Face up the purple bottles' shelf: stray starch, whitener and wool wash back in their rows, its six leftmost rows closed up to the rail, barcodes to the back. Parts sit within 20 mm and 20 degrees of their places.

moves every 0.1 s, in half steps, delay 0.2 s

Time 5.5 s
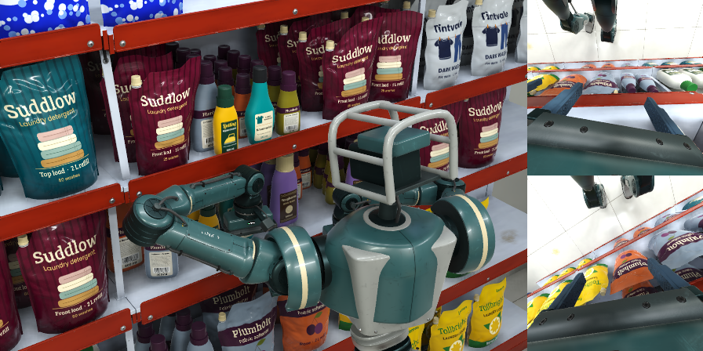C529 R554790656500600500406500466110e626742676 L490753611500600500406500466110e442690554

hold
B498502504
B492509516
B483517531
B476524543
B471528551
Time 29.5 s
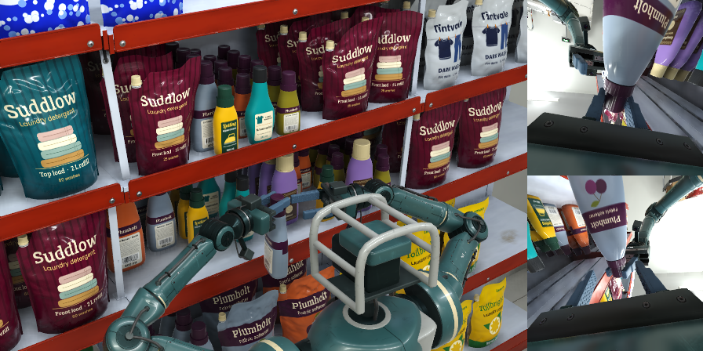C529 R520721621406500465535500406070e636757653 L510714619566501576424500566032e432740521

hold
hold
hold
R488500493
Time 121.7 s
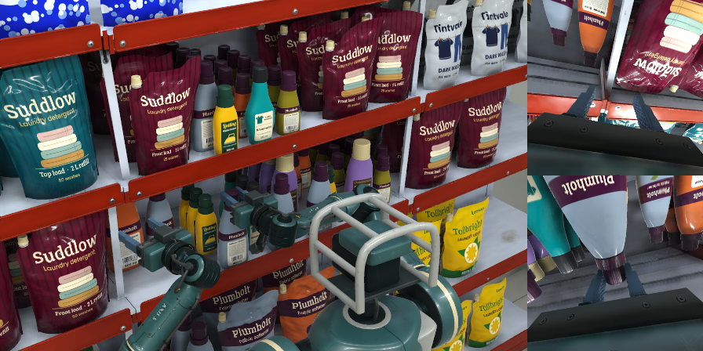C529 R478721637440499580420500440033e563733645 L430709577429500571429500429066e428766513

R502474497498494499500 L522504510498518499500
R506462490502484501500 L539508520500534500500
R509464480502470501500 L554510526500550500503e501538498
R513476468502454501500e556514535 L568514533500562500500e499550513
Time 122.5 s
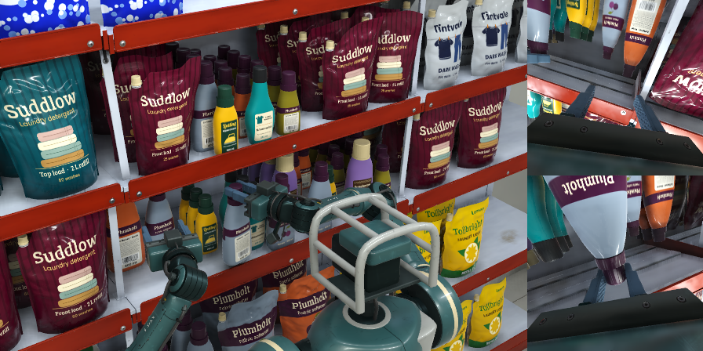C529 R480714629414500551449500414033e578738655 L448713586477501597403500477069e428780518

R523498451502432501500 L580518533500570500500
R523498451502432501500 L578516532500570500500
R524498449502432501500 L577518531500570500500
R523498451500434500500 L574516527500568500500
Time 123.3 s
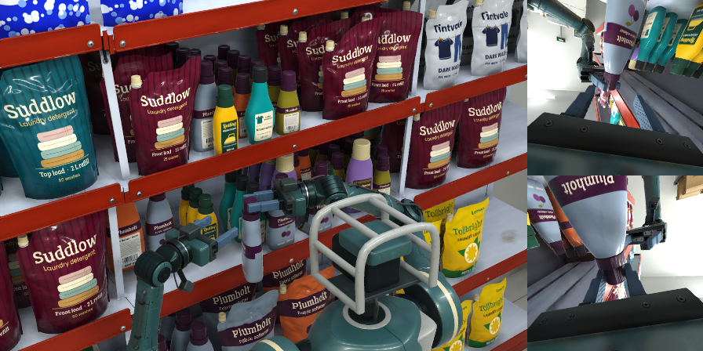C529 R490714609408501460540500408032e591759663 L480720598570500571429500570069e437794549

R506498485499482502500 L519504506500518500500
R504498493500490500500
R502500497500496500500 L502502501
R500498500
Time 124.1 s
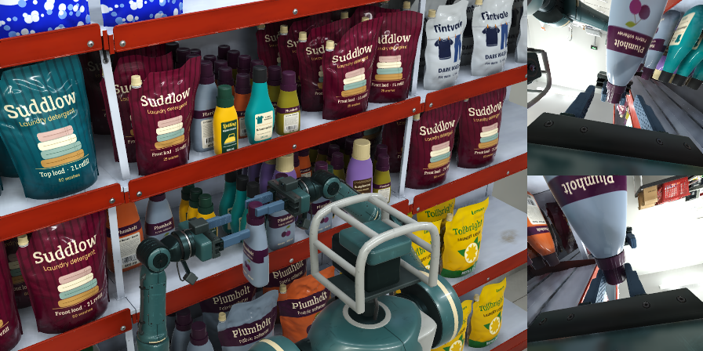C529 R492713605418500442558500418032e586765662 L486722601582500557443500582069e440794554

L531502526
L540502531
L539502528500498500500
L531500522
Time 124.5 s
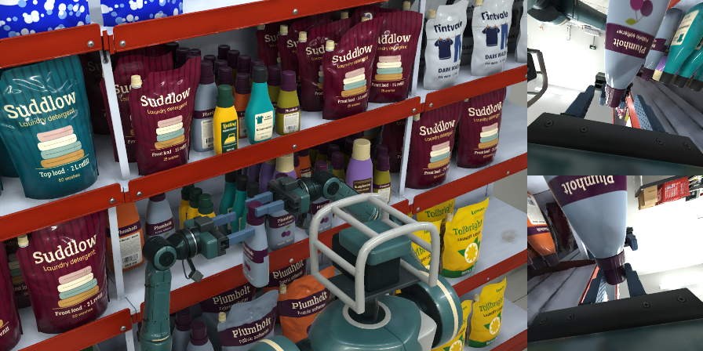C529 R492713605418500442558500418032e586765662 L491722605582500557443500582069e442794558

L521500516
L513500509
hold
hold
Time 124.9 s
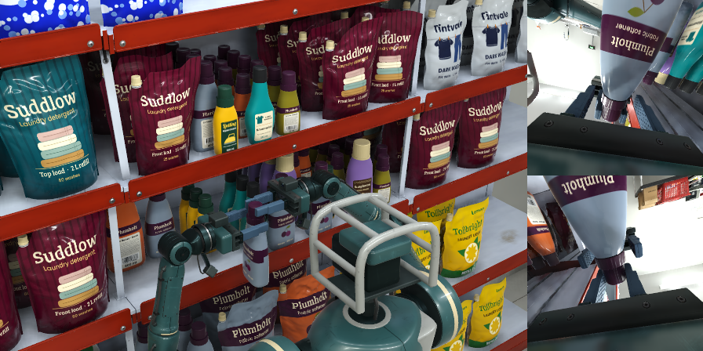C529 R492713605418500442558500418032e586765662 L497722609581500558442500581069e443794560

L500498500500500500460
L500500500500500500460
L500500500500500500460
L500500500500500500460
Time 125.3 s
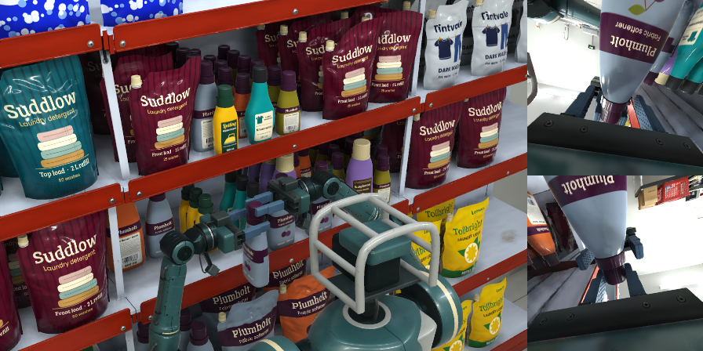C529 R492713605418500442558500418032e586765662 L498722610581500558442500581062e443794560

L500500500500500500460
L500500500500500500460
L500500500500500500490
L500500500500500500490
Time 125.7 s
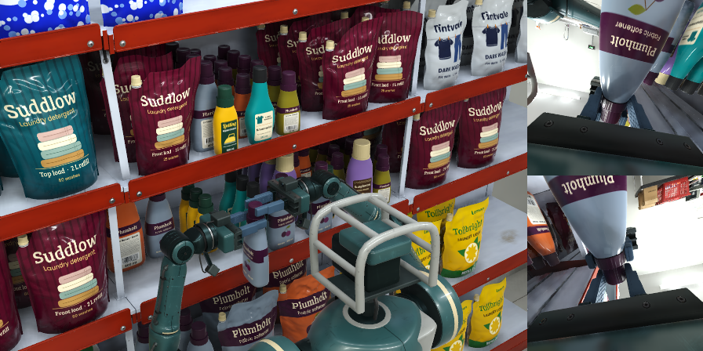C529 R492713605418500442558500418032e586765662 L498722610581500558442500581042e443794560

R501498498 L500500500500500500490
hold
hold
hold
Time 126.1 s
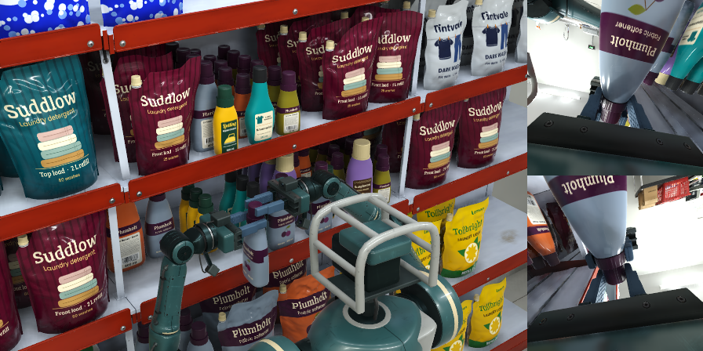C529 R492713605418500443557500418032e586765662 L498722610581500558442500581042e443794560

hold
R501500498500500500534
hold
hold
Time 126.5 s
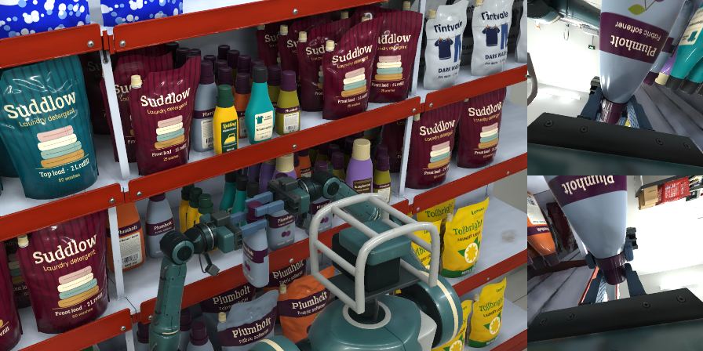C529 R492713605418500443557500418033e586764662 L498722610581500558442500581042e443794560

L501496498
hold
hold
hold
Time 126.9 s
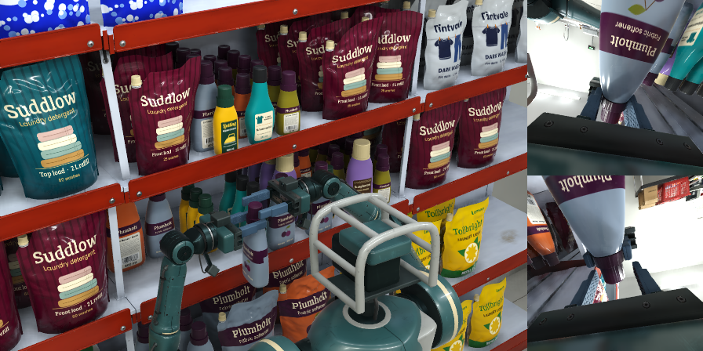C529 R492713605418500443557500418066e586764662 L498722610581501558442500581042e443794560

hold
R511500509 L487496491503500499500
R527500522500504500500 L471496482503498499500
R547502540500512500500 L449496476501492498500
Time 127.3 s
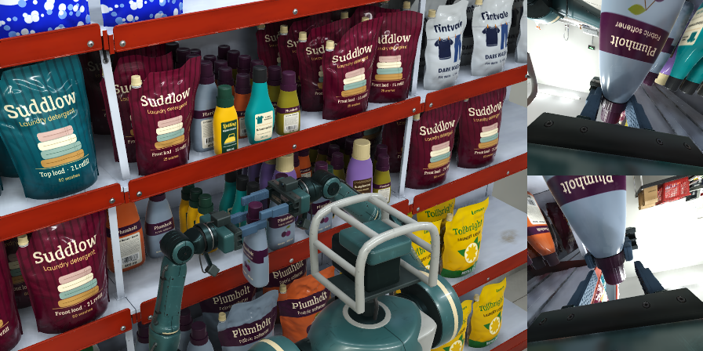C529 R492713605418500443557500418066e587765662 L497722609581501558442500581042e443794560

R561504554500522500500 L435496478501482498500
R564508570500538500500 L424496492501466498500
R560510577500554500500 L421496511500452500500e478500453
R551512574500562500500 L424496529502444501500
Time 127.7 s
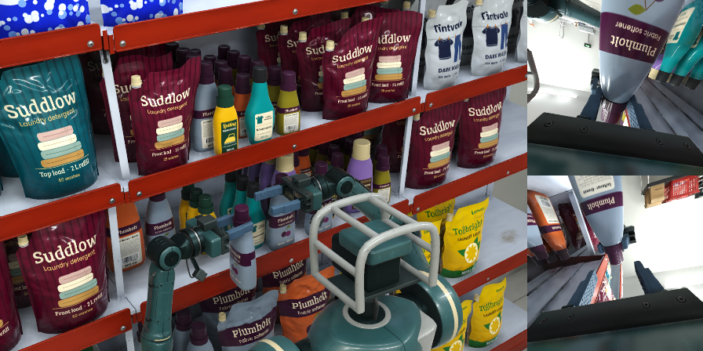C529 R503714615412500453547500412066e604766663 L485722605575500566434500575042e439795551

R540514568501564498500 L430498544500438500500
R533514564500566500500 L435498551501434498500
R533512564500566500500 L435498551501432498500
R534510562497564501500 L438498550500432500500e489474499
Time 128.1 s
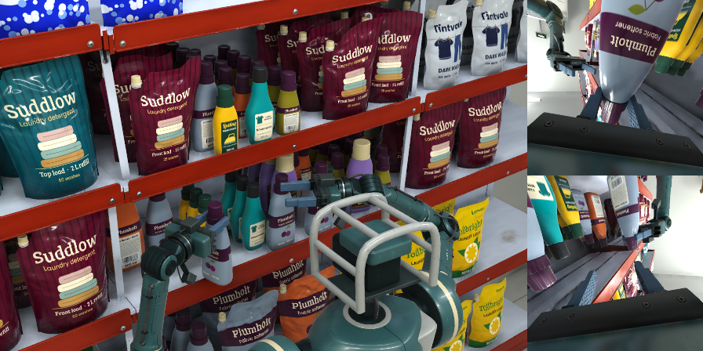C529 R513717630400500497503501400066e624759659 L469722612541500591409499541042e435793543

R532510559497562501500 L438498550500432500500e497468521
R526510549500552500500 L438498550501432498500
R521508537500540500500 L437496548501434498500
R515506527500528500500 L441496545501436498500
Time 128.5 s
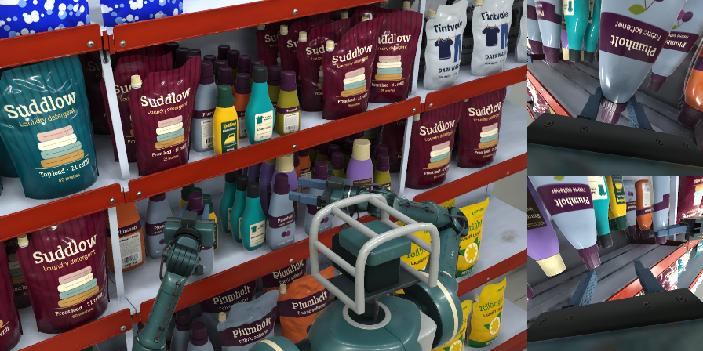C529 R519719643409500542458500409066e623755659 L456721623492499600400499492042e434787545

R510502515500516500500 L447496542501440498500
R503502506500508500500e498490499 L457498533500450500500
R502500501 L468498526500460500500
L478496515500472500500
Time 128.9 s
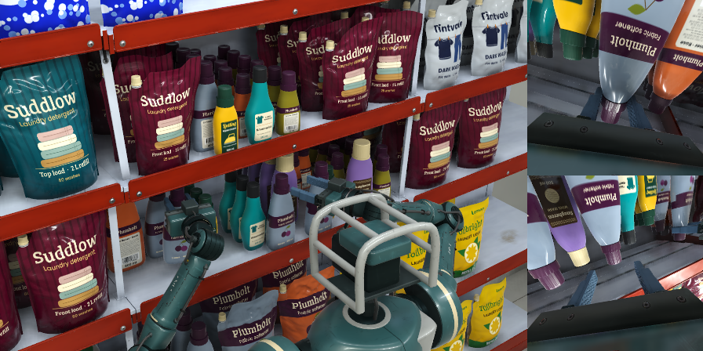C529 R522720648418500557443500418066e621752659 L444721632450499586414500450042e437780556

L490496510500484500500
L497498505
L499498502502498501500
hold
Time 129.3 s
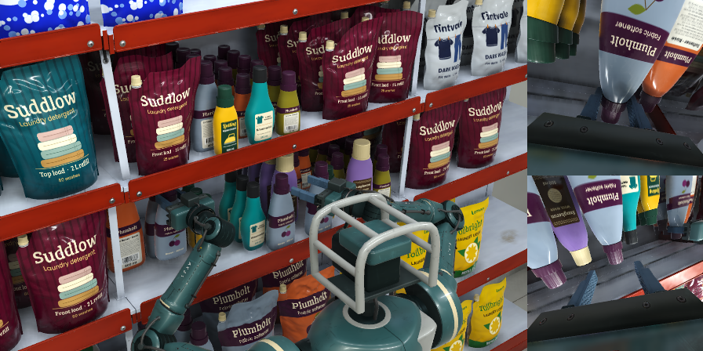C529 R522720648418499558442500418066e621752659 L439721635435500576424499435042e439778560

hold
R488502509 L499502506
R474502518 L496508511501500498500
R459502528498500499500 L495520513
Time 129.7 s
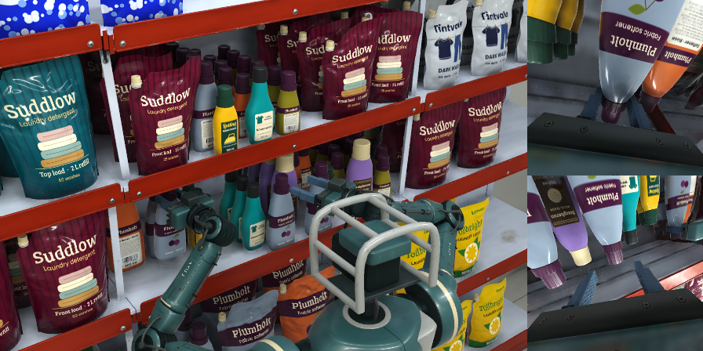C529 R522720648418499558442500418066e621752659 L439721636435499576424499435042e439778560

R451500535 L494528510
R453500531 L496528507
R463500525 L498522503
R477498517 L500514500500500500500
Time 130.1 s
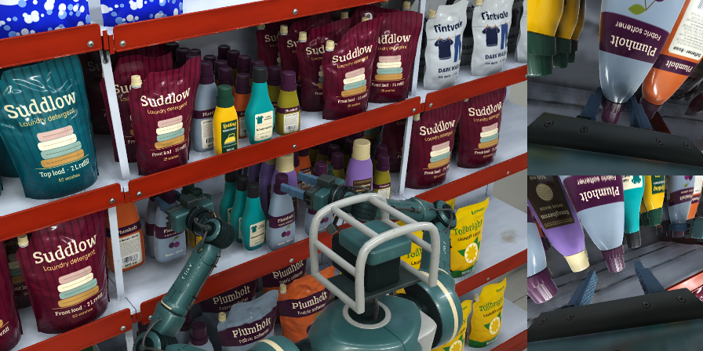C529 R513721654418501558442499418066e613753661 L438726638435500576424500435042e439782559

R487498511 L501508498
R493500505
hold
R500500500
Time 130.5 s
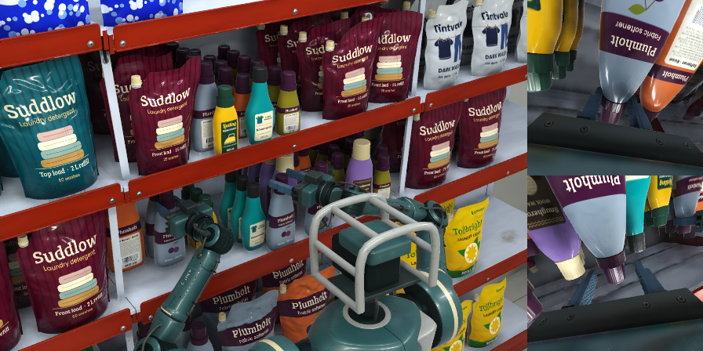C529 R508721658418500558442500418066e610754661 L438729638435499576424501435042e439784558

R503500499500500500460 L502504501498500499522
R503500499500500500460
R500500500500500500460
R500500500500500500460
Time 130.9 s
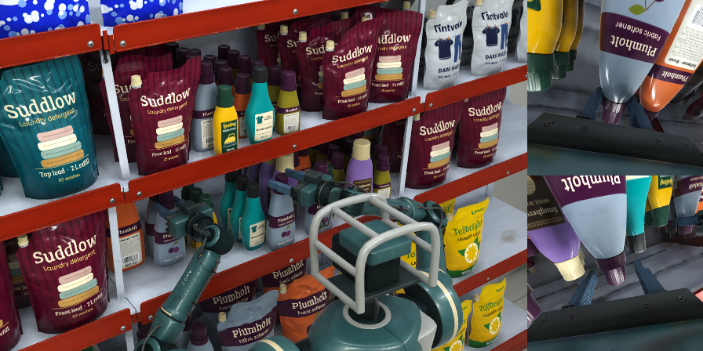C529 R508721658418500558442500418058e611754661 L438729638435500576424501435052e439784559

R500500500500500500460
R500500500500500500464
hold
hold
